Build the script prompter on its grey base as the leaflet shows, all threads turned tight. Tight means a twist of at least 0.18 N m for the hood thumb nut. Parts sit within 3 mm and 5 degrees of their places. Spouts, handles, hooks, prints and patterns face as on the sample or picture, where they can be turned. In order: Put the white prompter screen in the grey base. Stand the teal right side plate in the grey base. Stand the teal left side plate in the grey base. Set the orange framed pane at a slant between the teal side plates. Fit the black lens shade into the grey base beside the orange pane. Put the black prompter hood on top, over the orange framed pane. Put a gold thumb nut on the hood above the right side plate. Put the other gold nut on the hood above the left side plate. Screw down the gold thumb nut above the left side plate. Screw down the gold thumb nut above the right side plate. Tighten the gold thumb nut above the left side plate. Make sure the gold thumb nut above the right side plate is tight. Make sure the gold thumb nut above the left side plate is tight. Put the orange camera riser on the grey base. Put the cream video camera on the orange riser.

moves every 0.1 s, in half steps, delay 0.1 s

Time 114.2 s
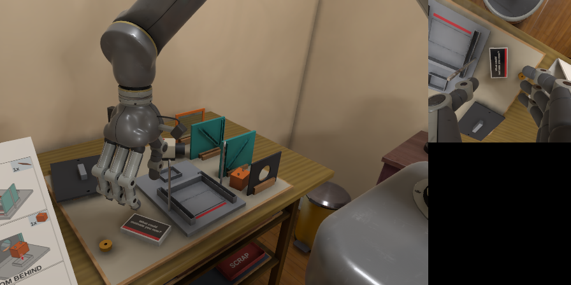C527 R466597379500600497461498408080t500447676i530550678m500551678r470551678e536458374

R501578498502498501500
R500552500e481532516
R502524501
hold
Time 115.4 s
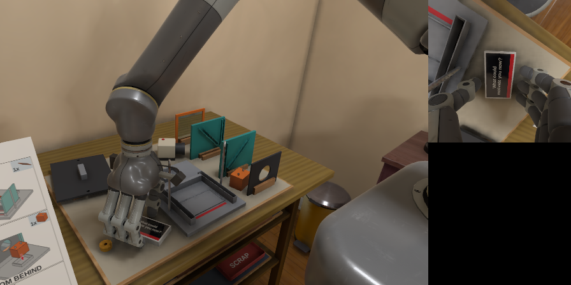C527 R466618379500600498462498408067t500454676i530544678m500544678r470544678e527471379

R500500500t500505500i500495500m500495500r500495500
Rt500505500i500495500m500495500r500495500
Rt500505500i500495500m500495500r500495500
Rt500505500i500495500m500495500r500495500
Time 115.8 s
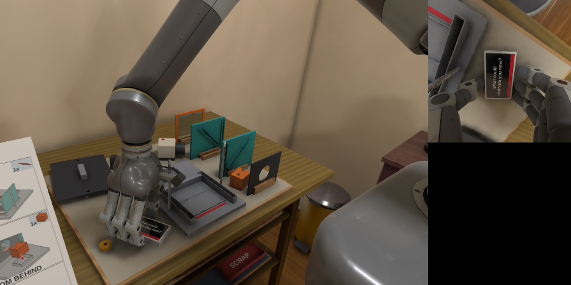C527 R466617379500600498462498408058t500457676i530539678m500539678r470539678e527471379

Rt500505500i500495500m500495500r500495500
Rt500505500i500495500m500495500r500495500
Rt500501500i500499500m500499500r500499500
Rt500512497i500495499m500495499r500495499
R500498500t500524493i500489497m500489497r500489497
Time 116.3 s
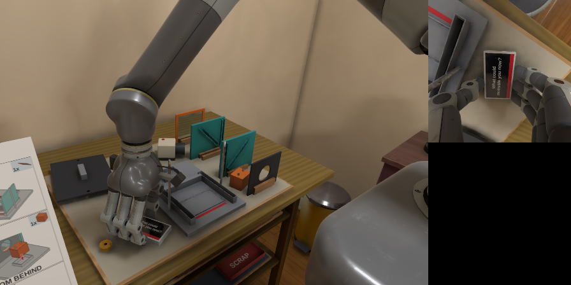C527 R466617379500600498462498408052t500459676i530535678m500535678r470535678e527471379

R500478500500500500500t500532490i500484496m500485496r500485496
R500452500t500530490m500485496r500484496
R502422501t500530490i500483496m500483496r500483496
R503404502
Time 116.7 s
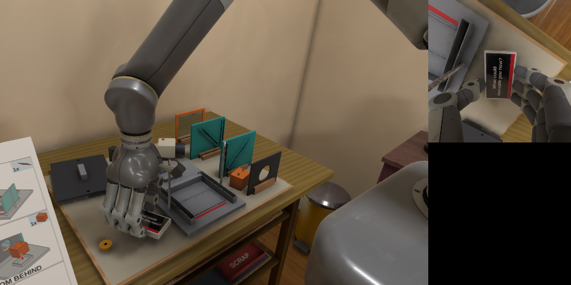C527 R466608379499600499462499408049t500462675i530534678m500534678r470534678e531464376

R505394504500494500500
R509390504498484499500
R517390510498466499500e562452482
R528398519498450499500
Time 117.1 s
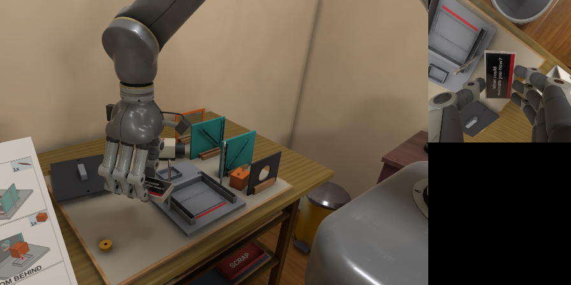C527 R468584380499600499475499403049t500462675i530534678m500534678r470534678e544451371

R551424536498438499500
R573454550500432500500
R586482558500432500500
R588506559500434497500
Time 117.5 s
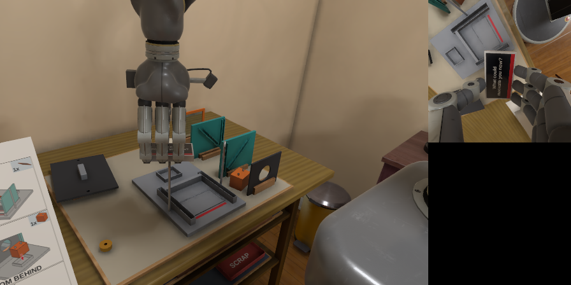C527 R483572390500600499524499403049t500462675i530534678m500534678r470534678e560446369

R574542548500436497500
R553578535500444500500
R533598523500462500500e506556552
R519606512501478498500e489560552
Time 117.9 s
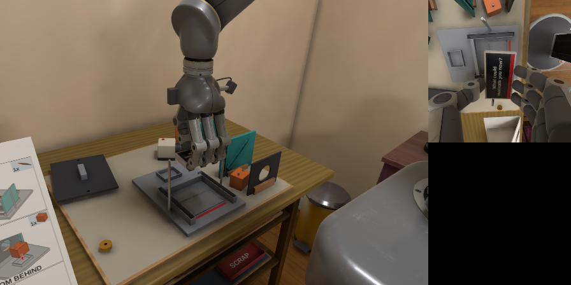C527 R495587399501600498561498421049t500462675i530534678m500534678r470534678e567454378

R508604506501490498500
R503596502
R500574500
R500550500
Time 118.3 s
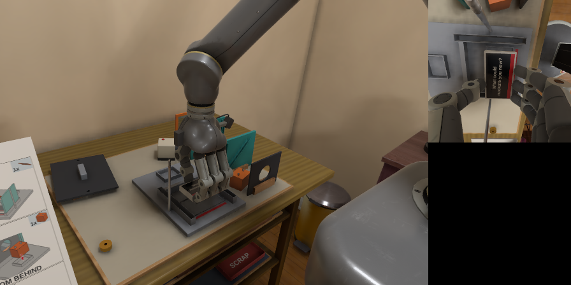C527 R497608400502600498565498424049t500462675i530534678m500534678r470534678e562466387

R501524498
R500506500502500501500
hold
hold
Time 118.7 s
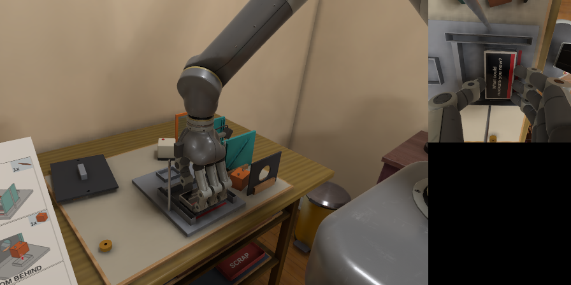C527 R497611400501600499564498424049t500462675i530534678m500534678r470534678e560468388

R501500498
R500504500
R500508500
R500508500500500497500
R500508500
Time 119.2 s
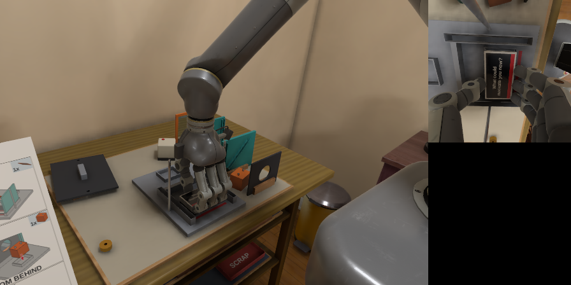C527 R497612400501600499564498423049t500462675i530534678m500534678r470534678e560469388

R498508499
R500506500
R502506501
R500506500
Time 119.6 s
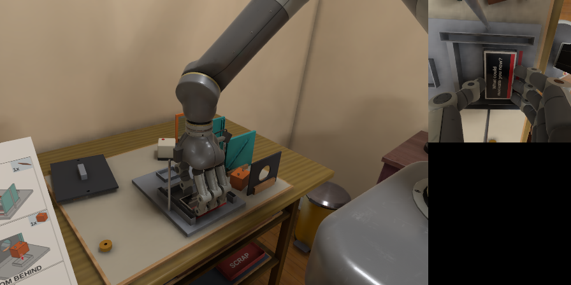C527 R497614400502600499564497423049t500462675i530534678m500534678r470534678e558470389

R500504500
R500500500
hold
hold
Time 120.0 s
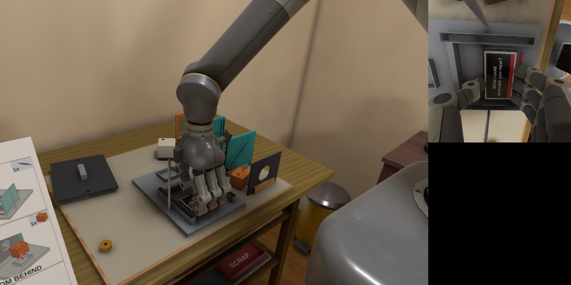C527 R497614400502600499564498423049t500462675i530534678m500534678r470534678e558470389

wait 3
Rt500528492m500484496r500484496
Rt500514497i500492498m500492498r500492498
Rt500499500i500501500m500500501r500500501
Rt500498500i500502500m500502500r500502500
Rt500498500i500503500m500503500r500503500
Rt500497500i500503500m500504500r500504500
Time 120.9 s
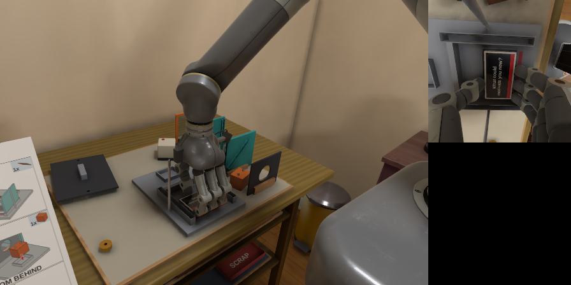C527 R497614400502600499564498423054t500460676i530536678m500536678r470537678e558470389

Rt500495500i500506500m500506500r500506500
Rt500494500
Rt500494500
Rt500495501
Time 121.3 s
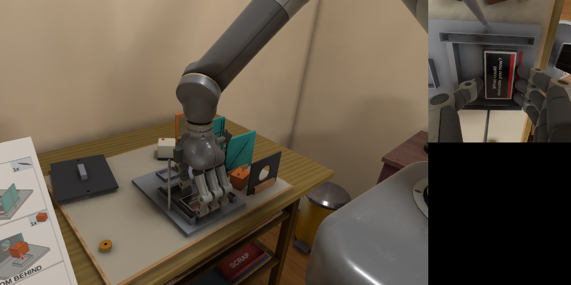C527 R497614400502600499564498423064t500455675i530542678m500542678r470542678e558470389

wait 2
R500500500t500498500
R500494500
R500486500t500499500
R500478500t500503500
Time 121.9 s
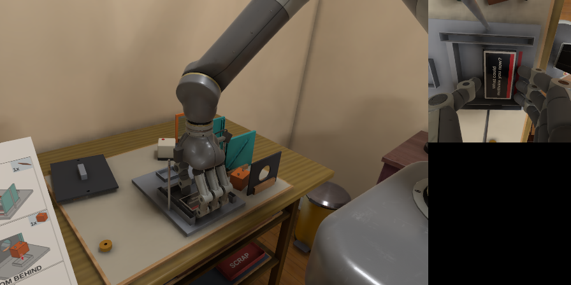C527 R497613400502600499564498423068t500451676i530542678m500542678r470542678e559469388

R501474498t500504500
R501480498
hold
hold
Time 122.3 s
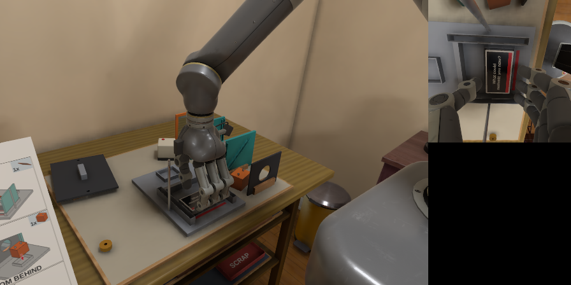C527 R497609399502600499564498423065t500454676i530542678m500542678r470542678e560466387

hold
R500494500
R500482500e500482500
R498468499e499466502
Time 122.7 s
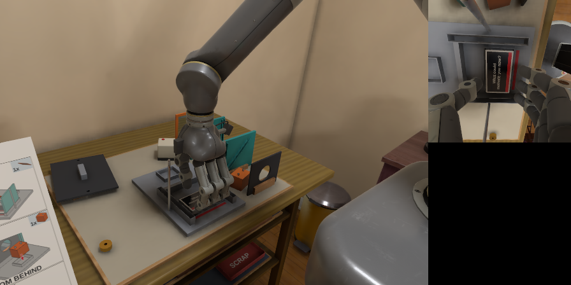C527 R497608400502600499564498423064t500455676i530542678m500542678r470542678e560465387

R498456499e500456500
R500448500e505452496
R500452500e504456498
R500460500e500460500
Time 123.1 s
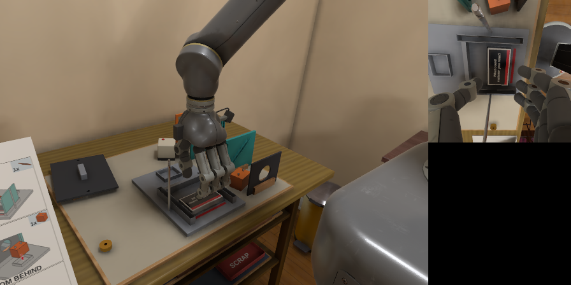C527 R497597399502600499564498424064t500455676i530542678m500542678r470542678e561455386

R502464501e500462500
R500462500e500462500
R500464500e499462502
R500472500e496468505
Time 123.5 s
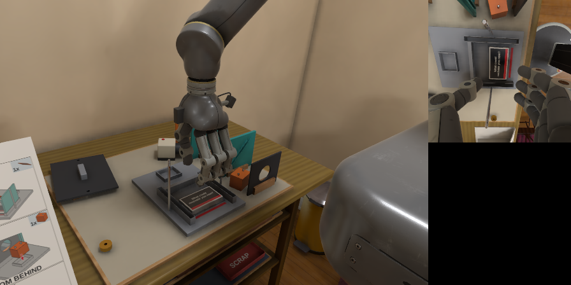C527 R497590399502600499564498424064t500455676i530542678m500542678r470542678e561448386

R500488500e496482505
R500498500e499496502
hold
hold
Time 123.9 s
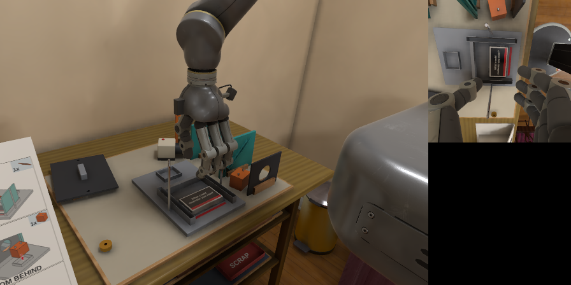C527 R497586400502600499564497423064t500455676i530542678m500542678r470542678e560444387

hold
R504484508502516497500t500504500i500496500m500496500r500496500
R511472518504536495500t500505500i500495500m500495500r500495500
R521470531504556491500t500505500i500495500m500495500r500495500
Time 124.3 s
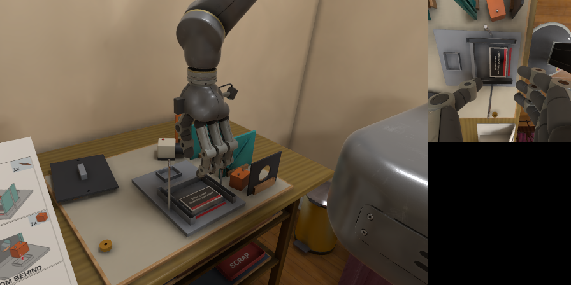C527 R497584401504600500557498418061t500456676i530540678m500540678r470541678e560441385

R531476546505570486500t500501500i500499500m500499500r500499500
R532482554502578484500t500508498i500496499m500496499r500496499
R532488554499582484500t500503500i500498500m500498500r500498500
R531494551499584484500t500509498i500495499m500495499r500495499e495520514
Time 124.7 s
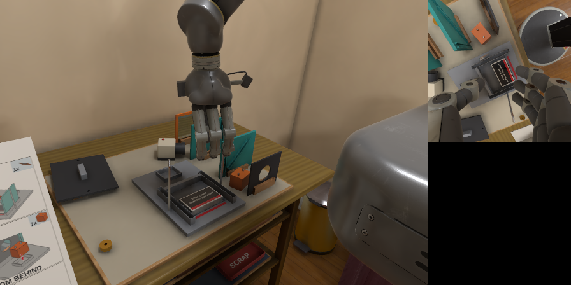C527 R504579411513599497505496400051t500462675i530536678m500536678r470536678e558440384

R533496550498584483500t500500501i500499500m500499500r500499500
R533498550492584484500i500501500
R529498547490584487500t500497501
R531500549488584489500m500501500r500501500
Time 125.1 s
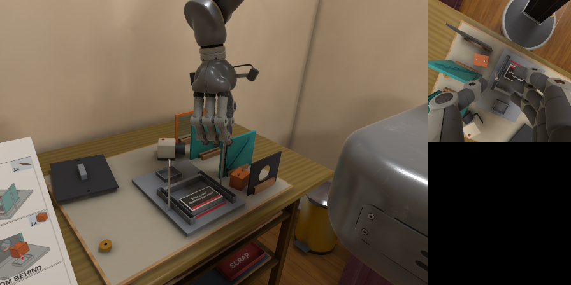C527 R511578421518597482443496418048t500464676i530535678m500534678r470534678e557448389

R534500548487584490500
R534502548486584492500
R534502548485582494500e537546523
R535502547484582498500
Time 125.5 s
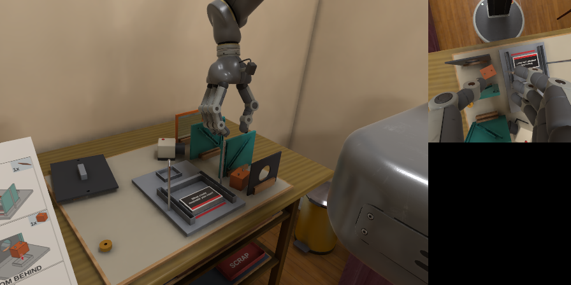C527 R517578430509593465407495463049t500463676i530536678m500535678r470535678e560455393

R537500548484584501500
R540500550485584504500
R541502551485584506500
R541504551488578509500
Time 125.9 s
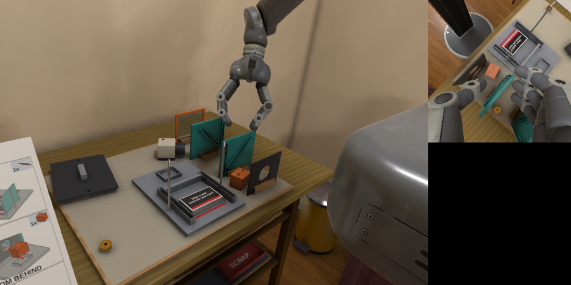C527 R525578443479587456406496535049t500463676i530536678m500535678r470535678e575465397

R541504549490570510500
R534504541493556510500
R523506530495538506500
R511504516499518502500
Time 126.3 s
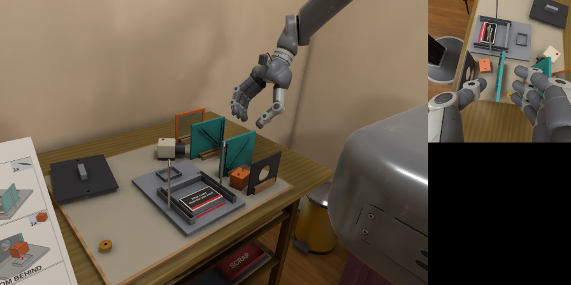C527 R532579452456582464432495573049t500463676i530536678m500535678r470535678e586468397

R502502504502506501500
hold
hold
R500514500t500505500i500496500m500496500r500496500
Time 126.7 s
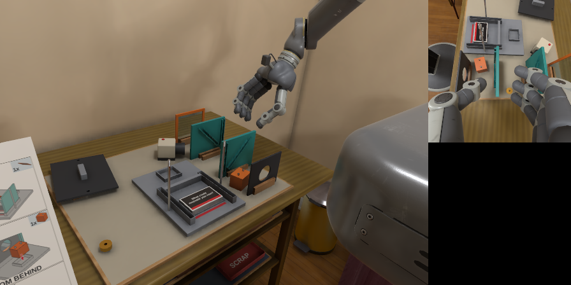C527 R534580454452582468438494579049t500463676i530536678m500535678r470535678e588468397

R500532500m500495500
R498540499t500506500i500496500r500495500
R500540497t500505500i500496500m500495500r500496500
R501538498t500505500i500496500m500496500r500496500
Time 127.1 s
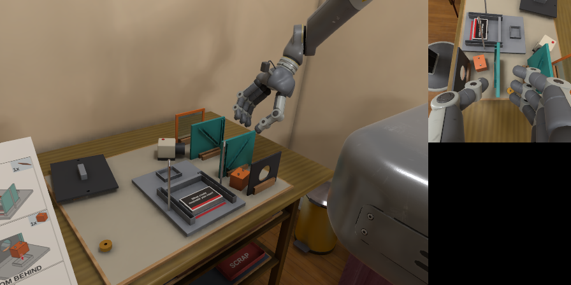C527 R534586454452582468438494578040t500468676i530532678m500531678r470531678e588474398

R500540500t500505500i500496500m500496500r500496500
R500540500t500505500i500496500m500496500r500496500
R500540500t500505500i500496500m500496500r500496500
R500534500t500505500i500496500m500496500r500496500
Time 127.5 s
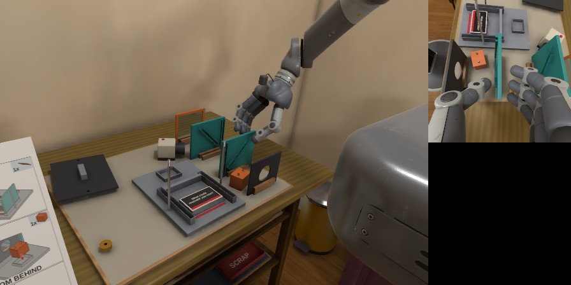C527 R534595454452582468438495578029t500473676i530527678m500526678r470526678e587481400

R500530500t500505500i500496500m500496500r500496500
R500516500t500505500i500496500m500496500r500496500
Rt500505500i500496500m500496500r500496500
Rt500505500i500496500m500496500r500496500
